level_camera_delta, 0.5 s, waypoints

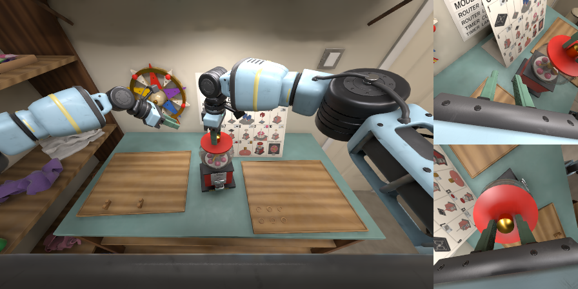R -3 366 415, 2 100 1, -28 1 -96, 38. L -178 362 500, 61 70 36, 50 1 -87, 30. Base. Head 0 44. Camera 626, 0 70 72, 100 0 0

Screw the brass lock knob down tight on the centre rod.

R500500500500457500501 L500500500 B500500500
